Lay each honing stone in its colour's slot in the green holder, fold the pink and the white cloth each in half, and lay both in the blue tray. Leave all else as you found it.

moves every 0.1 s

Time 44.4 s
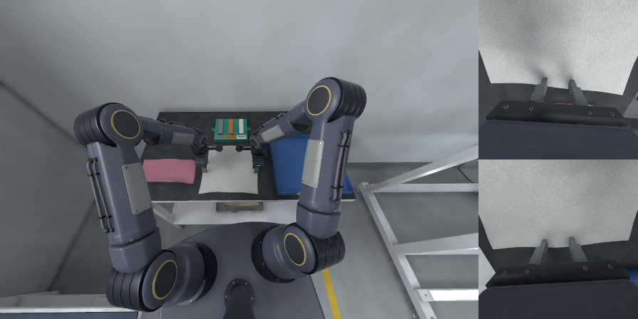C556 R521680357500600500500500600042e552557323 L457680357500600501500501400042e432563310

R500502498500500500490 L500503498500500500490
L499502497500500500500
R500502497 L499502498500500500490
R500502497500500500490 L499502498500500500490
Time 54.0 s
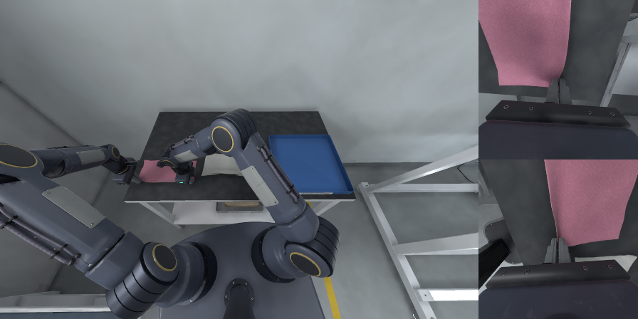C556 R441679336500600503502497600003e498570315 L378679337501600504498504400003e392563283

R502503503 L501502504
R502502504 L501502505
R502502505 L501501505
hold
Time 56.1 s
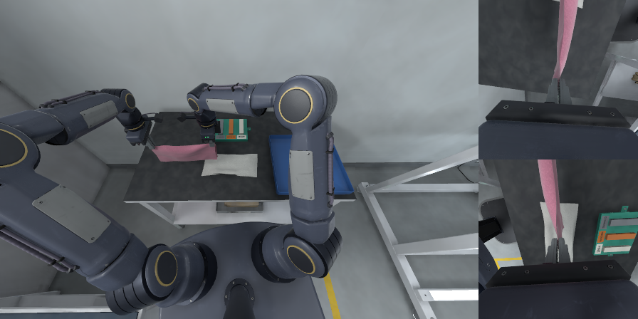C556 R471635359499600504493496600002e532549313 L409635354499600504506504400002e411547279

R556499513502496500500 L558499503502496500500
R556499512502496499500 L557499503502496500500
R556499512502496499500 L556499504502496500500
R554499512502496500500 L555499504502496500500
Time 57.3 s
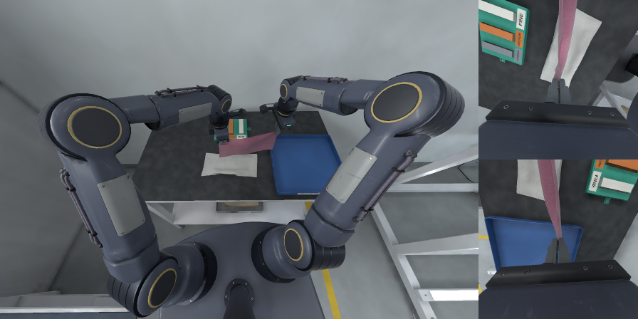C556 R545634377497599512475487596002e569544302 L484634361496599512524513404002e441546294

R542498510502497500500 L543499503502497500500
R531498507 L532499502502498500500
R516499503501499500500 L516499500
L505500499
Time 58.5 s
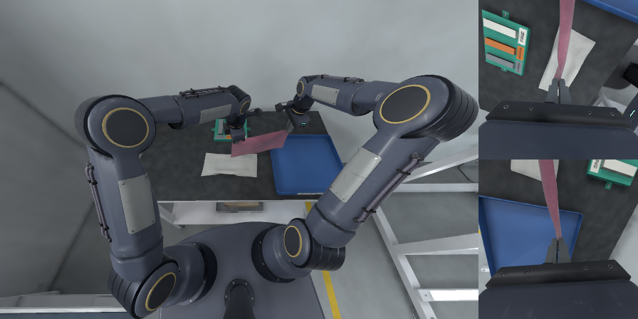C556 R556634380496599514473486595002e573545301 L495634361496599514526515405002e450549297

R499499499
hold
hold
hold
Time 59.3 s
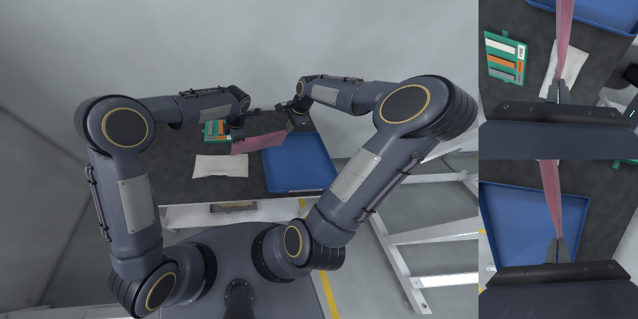C556 R556634380496599514473486595002e571545302 L496634361496599514526515405002e447549296

B497458441
B496457440
B497462447
B498472461
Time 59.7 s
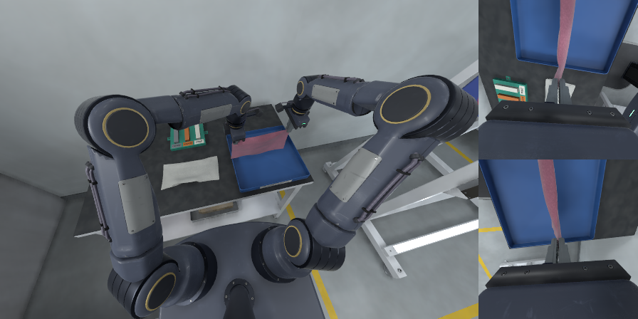C556 R556635379496599514473486595002e572545301 L495634361495599514526515405002e449549297

B499486479
hold
hold
hold
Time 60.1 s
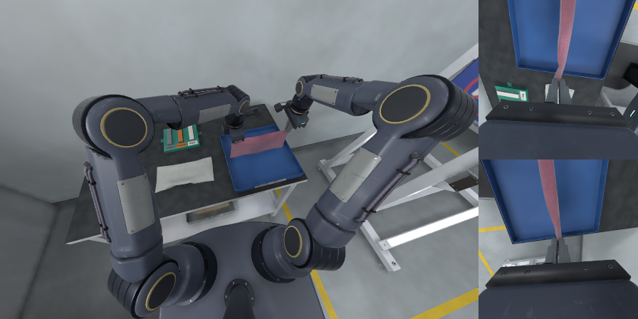C556 R555634380496599514473486595002e574544301 L495634361496599514527515405002e450548297

hold
hold
hold
hold
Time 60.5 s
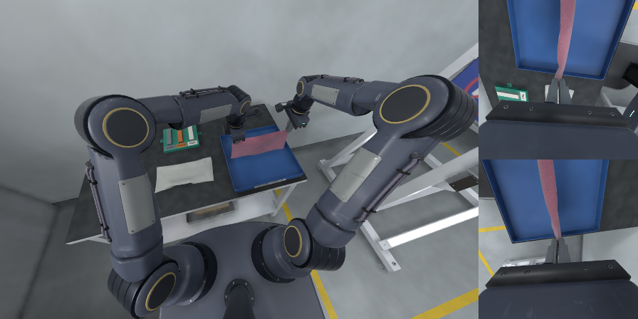C556 R556634380496599514473486595002e573545301 L495634361496599514526515405002e450549297

hold
hold
hold
hold
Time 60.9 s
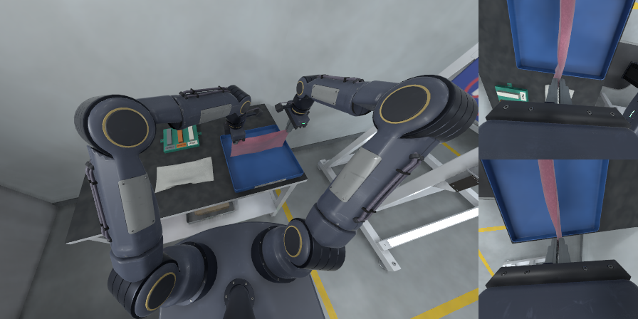C556 R556634380496599514473486595002e573545301 L495634361496599514526515405002e450549297

hold
hold
hold
hold
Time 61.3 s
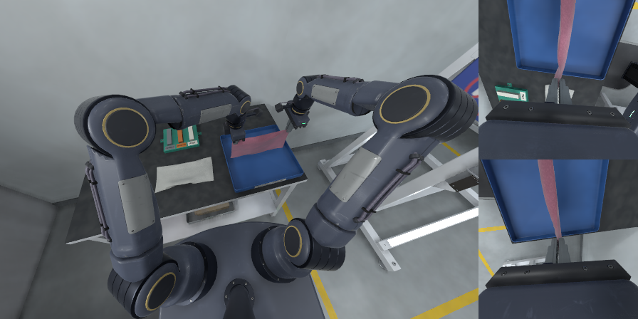C556 R556634380496599514473486595002e573545301 L495634361496599514526515405002e450549297

hold
hold
hold
hold
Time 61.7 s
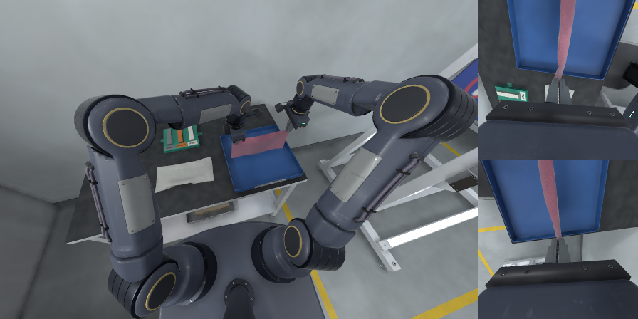C556 R556634380496599514473486595002e573545301 L495634361496599514526515405002e450549297

hold
hold
hold
hold
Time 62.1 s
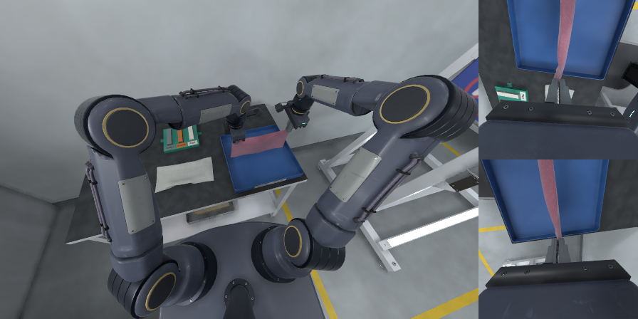C556 R556634380496599514473486595002e573545301 L495634361496599514526515405002e450549297

R500512501 L499512501
R499525503 L499526504
R499534505501500500500 L498535507
R499534507 L498535509501500500500
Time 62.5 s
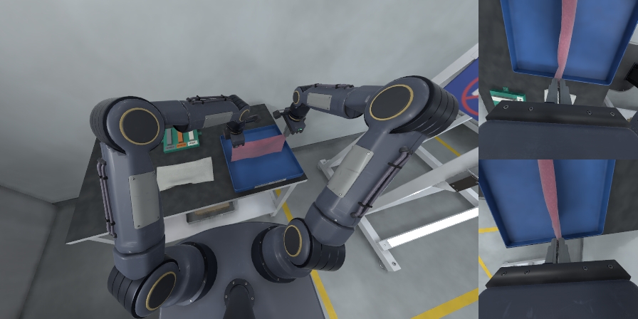C556 R556644381496599514473485595002e573547306 L495643363495599514526515405002e451552301

R497533510 L497533512
R495530515 L495530516
R494526521501500500500 L493527522501499499500
R493523524 L492524525
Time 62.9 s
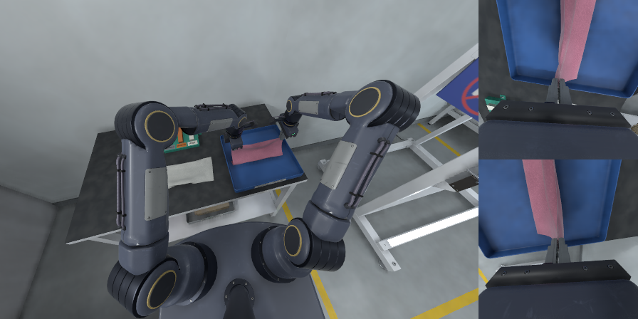C556 R554658389496599515473485595002e572555316 L493658372496599515527516405002e453560309

R492521526502501500500 L492521526501500500500
R491520527 L492520527
R492519527501500500500 L491519528
R491519528 L491520528
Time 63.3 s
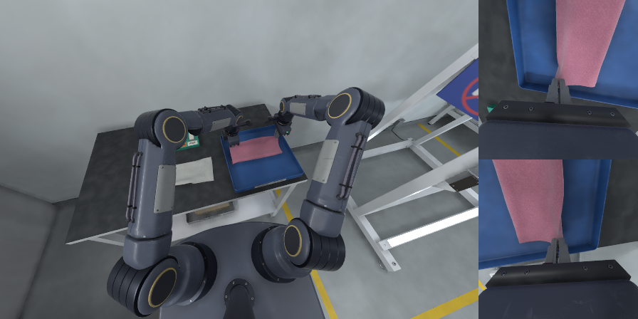C556 R551668401496599515473484595002e569565326 L490667384496599515527516405002e454571316

R491519528 L491520528502500500500
R491519527 L492519527
R492517524502500500500 L493517523
R493513519502500500518 L494514518501500500518
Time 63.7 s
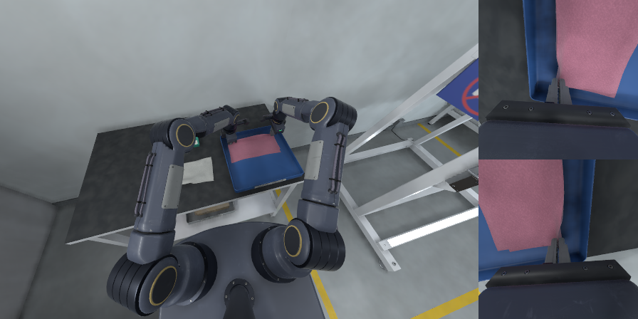C556 R548675411495599516473483595002e565577335 L487675394496599516527517405002e456583322

R496507510 L496507510
L498501503
hold
L499499499
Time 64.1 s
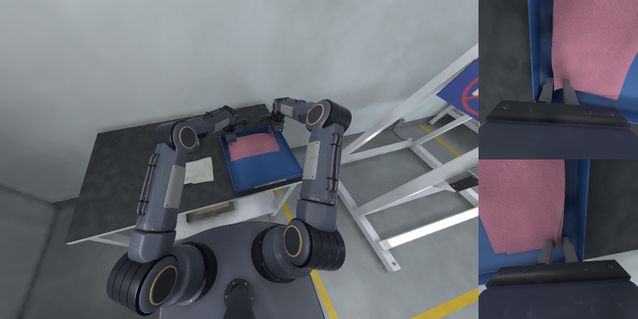C556 R547677414495598517473482595020e564581337 L486677397495598517527517405020e456586323

hold
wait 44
R499499500 L499499500
R498498504 L498499503
R497498507 L497498507
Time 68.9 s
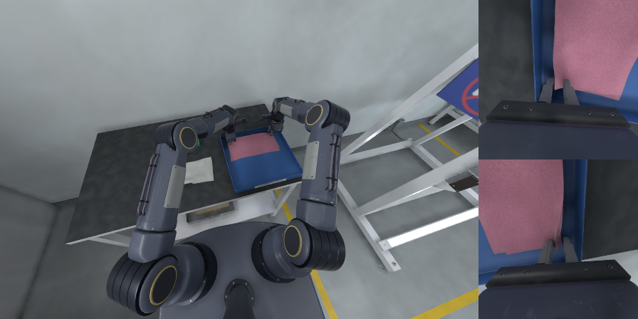C556 R546677416495598517473482595020e563581337 L486677398495598517527518405020e456587324

R497497509 L497497509
R497496508500500500500 L497497508
R497496505 L498497504
hold
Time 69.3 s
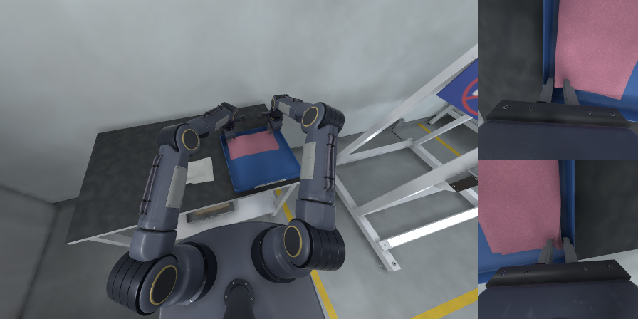C556 R545676419495598517473483595020e562584339 L485676401495598517527517405020e457590324

hold
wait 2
R500499499
R501499499
hold
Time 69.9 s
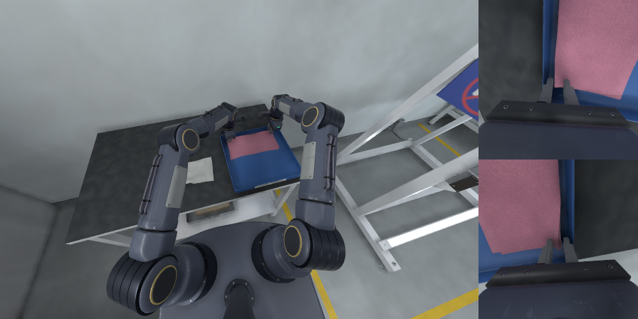C556 R546676419495598517473483595020e562584339 L485676401495598517527518405020e457590324

hold
hold
R498484499 L498485499
R494471496 L494471497
R477470487499500500500 L477470488498501500500
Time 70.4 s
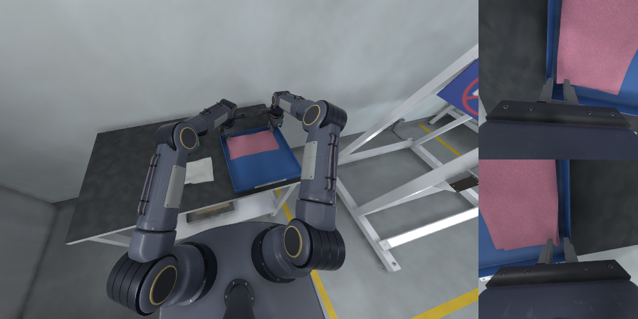C556 R545670418495598517473482595020e561581337 L484670401495598517527518405020e456586323

R459479477497501499514 L458480478497501499514
R447488472496501499500 L447489474496501499500
R447495471496501499500 L447495472496501499500
R447499471496501499500 L446498472496500499500
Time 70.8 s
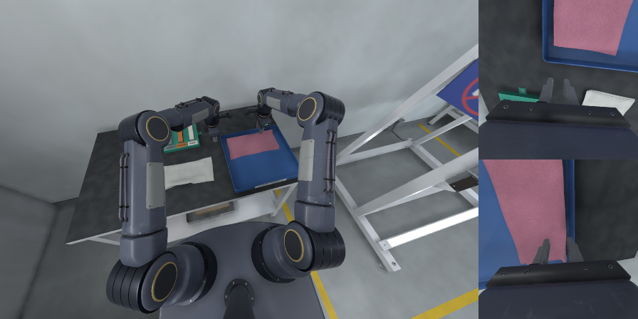C556 R528665409496599513474487596034e553572334 L467665393497599513526513404020e440573318

R446499470496501499500 L445499472496500499500
R447500470496500499500 L446499473496501499500
R447500471496500499500 L446499472496501500500
R446499471496501499500 L446499472496501500500
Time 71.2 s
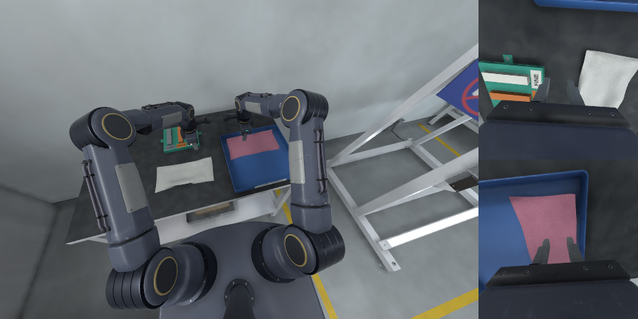C556 R502665395499600507475493597034e540569332 L441664379498600507525507403034e424566310

R447499471497501500500 L448499473496501499500
R446499470497501500500 L446499472496501499500
R447499471496500499500 L446499472496501499500
R449500472496500499500 L449500474497501499500
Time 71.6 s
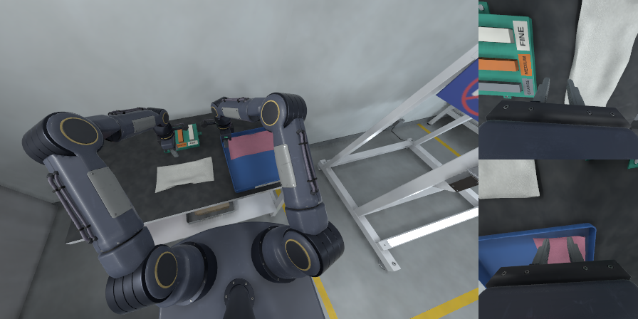C556 R482665385500600502476498597034e527570330 L421664369500600502524502403034e411564301

R451503473497501500500 L450502475497500500500
R460506477498501500500 L459506479497500500500
R470510483498500500500 L470510484497501500500
R481517490498500500500 L482516490
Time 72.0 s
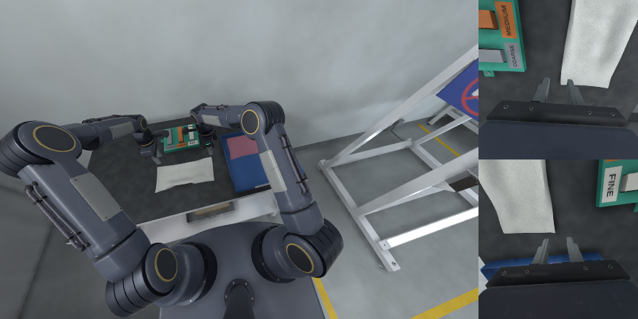C556 R463667374501600498477502597034e515574329 L402667360501600498523498403034e403564296

R490522494 L491522494
R497523497 L497524497
R500521498 L499521498
R501513499 L500512499
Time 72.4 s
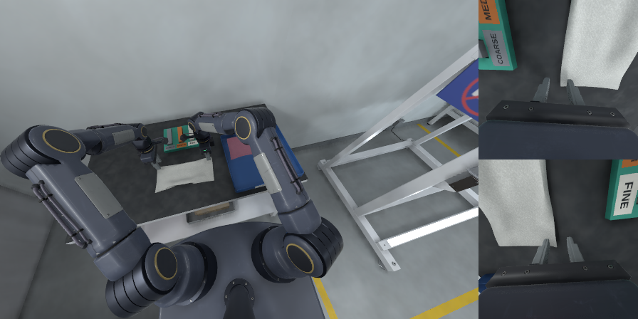C556 R459676372501600496477504597034e511580330 L398676358501600497522497403034e401569298

hold
hold
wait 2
L502499500
R502499500 L503499500
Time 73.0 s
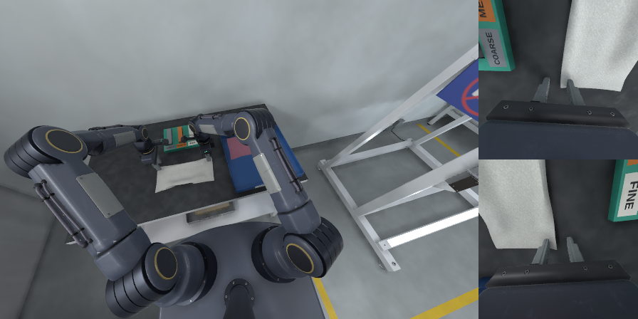C556 R459678372501600496477504597034e511581330 L397678358500600497523497403034e401570298

L503499500
hold
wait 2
R502500499 L501500498500499500500
R502501498 L501501497
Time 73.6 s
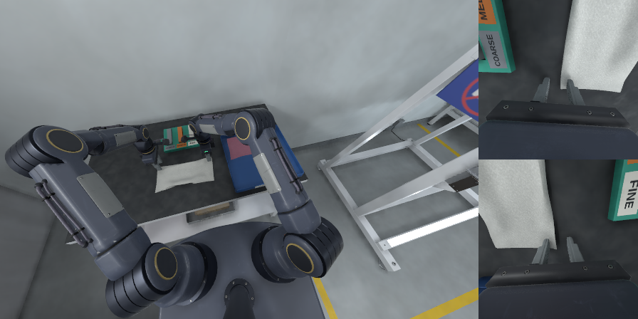C556 R459678372501600496477504597034e511581330 L398678358501600497523497403034e401570299

R502502498 L501502497
R502502498 L501502497
R502502498 L501502498
R501502498500500500491 L501502498500500500491
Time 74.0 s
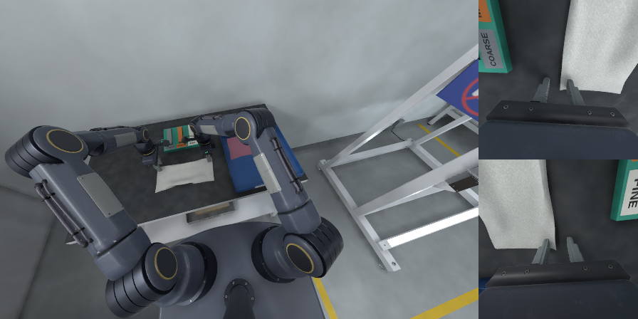C556 R460679372501600497477503597034e512581330 L398679357501600497523497403034e401570299

hold
R501502498
hold
hold
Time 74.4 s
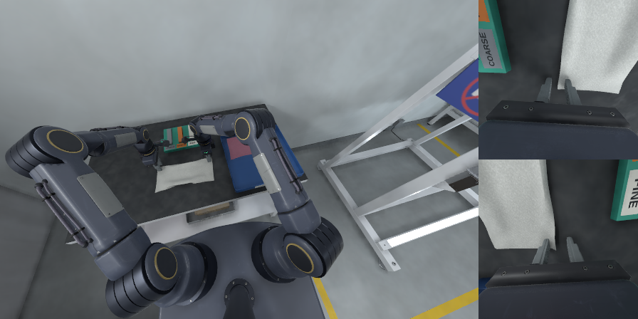C556 R459679372501600497477503597034e511581331 L398680357501600496523496403026e401570299

hold
hold
hold
hold
hold
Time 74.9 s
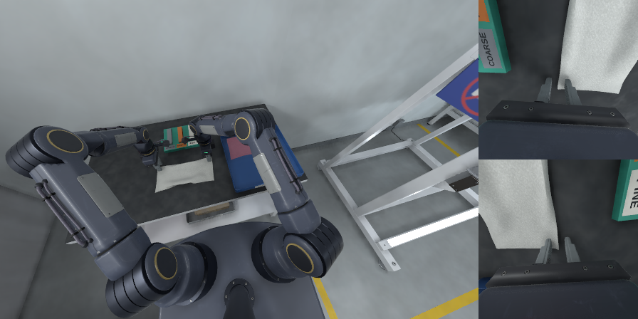C556 R459679371501600496477504597026e511581331 L398679357501600496523496403026e401570299

R501502500501500500491 L501501500500500500491
R502502499 L501501498
R502502497501500500492 L501501497500500500484
R502502496 L502501495
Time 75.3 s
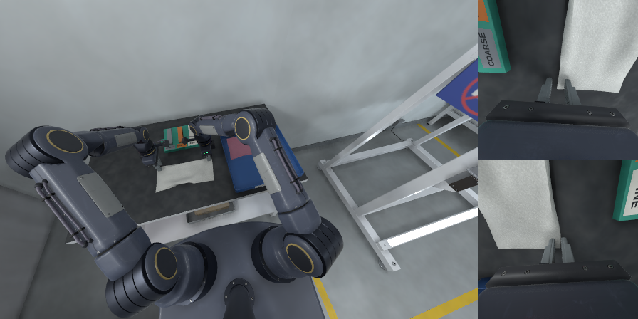C556 R460679371501600497477503597010e511580330 L398680356501600496523495403019e401570299

R502503495500500500495 L502501495501500500480
R503502494500500500495 L502502494
R504502493 L502503492
R503503493 L502503491
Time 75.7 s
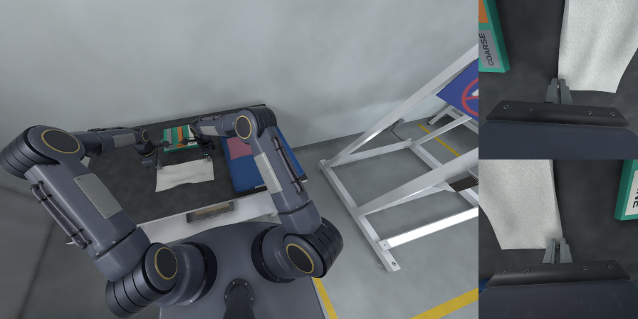C556 R460679369500600498477502597007e512578330 L398679355501600498523497403004e401568297

R503502493 L502503490
R503502493
hold
hold
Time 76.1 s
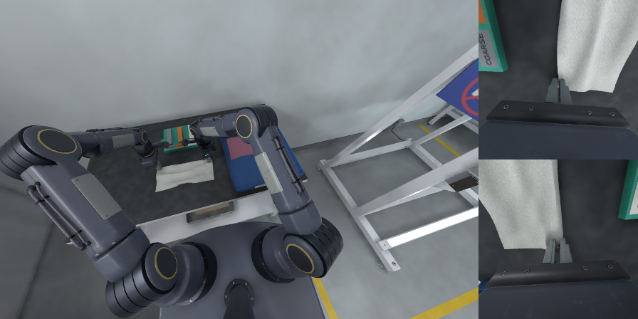C556 R460679368500600498477502597007e512577329 L399678354501600498523498403003e400567296

hold
R503487493499500500497 L502489490
R503471488 L503473485
R504455485 L504457484
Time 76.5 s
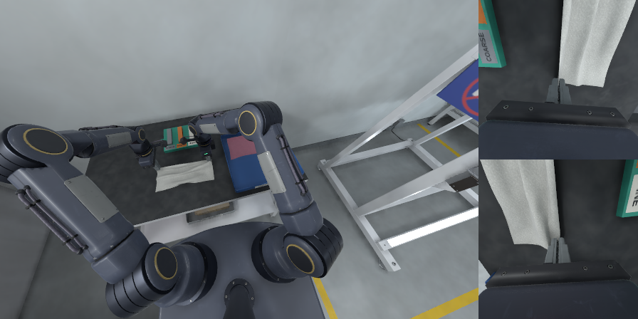C556 R461671365500600497477503597002e514573327 L400671350501600497523497403002e401563293

R505448484501501500497 L504448484501501501500
R504445484 L505444484
R505447484 L506445484
R512450484500500499500 L512448484
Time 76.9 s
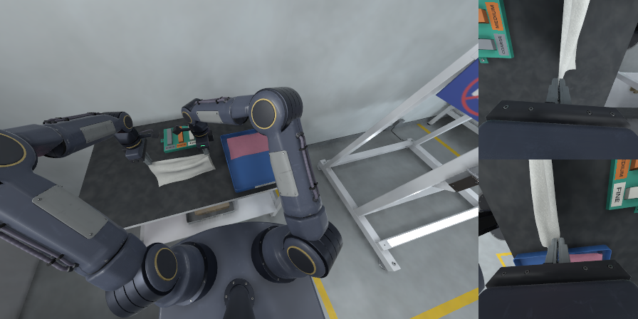C556 R463648358500600498478502597002e521558319 L402648344500600498523498403002e405550279

R521454485 L521453484
R534466487 L535465486500500501500
R546479490500499500500 L547478489
R554489493 L555488491500499500500
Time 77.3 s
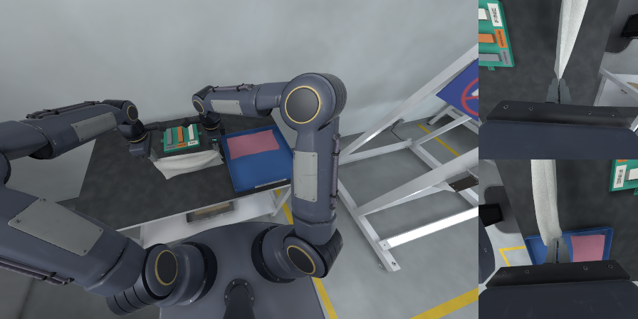C556 R479635354500600499477501597002e534547311 L418635339500600498523498403002e411543270

R555496494500499500500 L555495492
R556499495 L556498493
R556499495500499499500 L556499493500499500500
R556499495 L557499492
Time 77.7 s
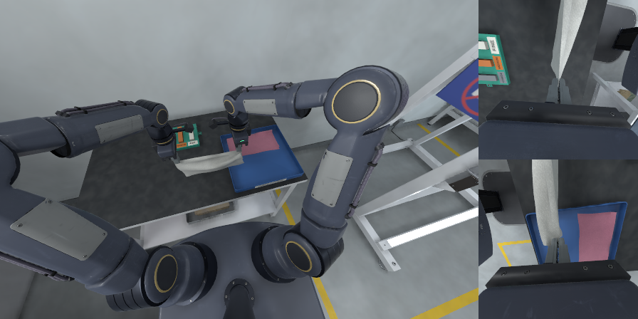C556 R502635352500600499476501597002e550541304 L442635336500600498525498403002e416540271

R555499494500499500500 L556499492
R555498494500499500500 L556499493500499500500
R556498495500499499500 L557498493
R556499495500499499500 L557499493
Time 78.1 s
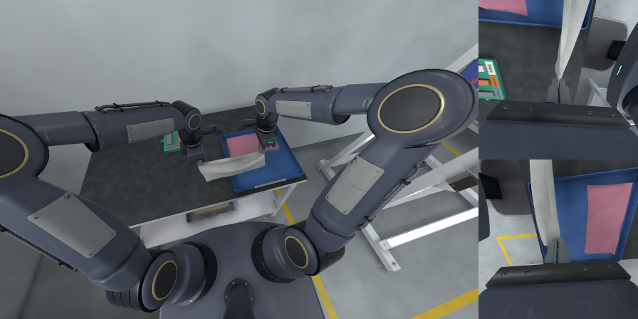C556 R523634350500600499475501597002e563538295 L463634334499600498526499403002e423540277

R555499495 L556499493500499499500
R556498494500499500500 L556499493
R555498494 L556498493500499500500
R555498495500499499500 L556499493500499500500
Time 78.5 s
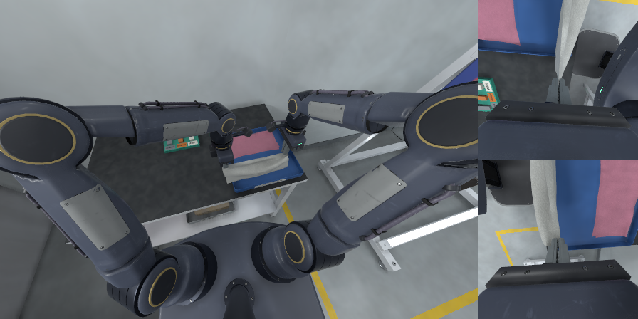C556 R550634348499600499474501596002e571537285 L490634331499600498527498404002e434541285

R552499495 L553499493
R543499495500499499500 L543499494
R532499496 L533499495
R517499498 L517499497
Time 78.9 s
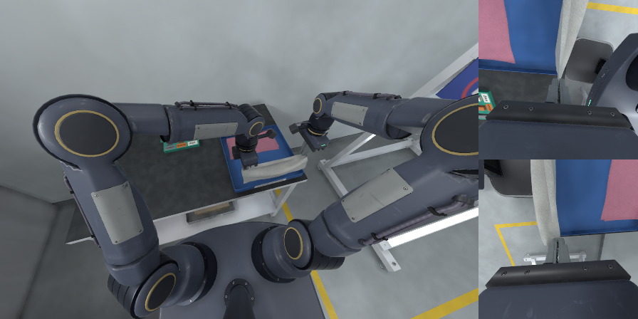C556 R566634347500600499473501596002e574536280 L507634329499600498527498404002e446543291

hold
hold
L499500499500499500500
hold
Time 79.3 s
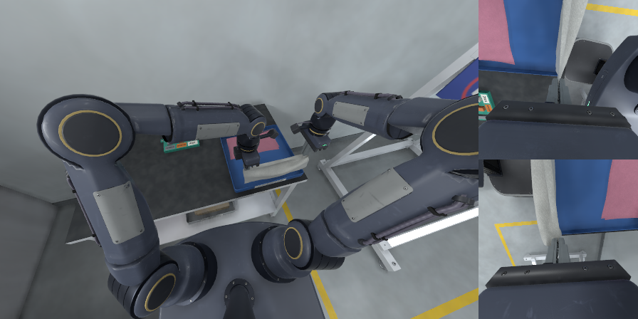C556 R567634347500600499473501596002e574536279 L507634329500600498528498404002e447544291

hold
hold
hold
R499499498 L498499499
